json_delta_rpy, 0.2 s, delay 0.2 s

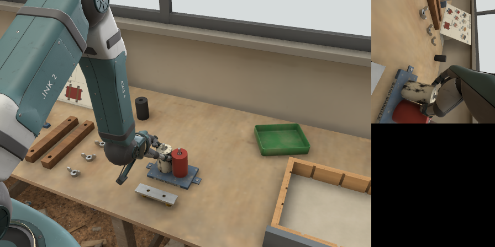R 582 49 89, 57 -45 -69, 62 78 0, 33, tips 15 14 124, 15 81 126, 6 44 74. Camera -24 -341 737, 71 36 -61, 44 -90 -2

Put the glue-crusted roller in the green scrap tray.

{"arm": {"grip": 0.25, "thumb": {"thumb_x": -0.1, "thumb_y": 1.6, "thumb_z": 0.0}, "index": {"index_x": 0.0, "index_y": -3.8, "index_z": 0.0}}}
